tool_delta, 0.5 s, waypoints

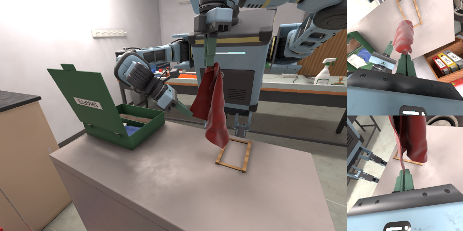R 43 245 517, 75 67 2, 1 3 -100, 2. L 99 66 479, -4 100 -8, 33 -6 -94, 2. Base. Camera 420, -2 44 90, 100 5 0

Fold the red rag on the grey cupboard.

R492493474495485508498 L498506503500499464498 B500500500
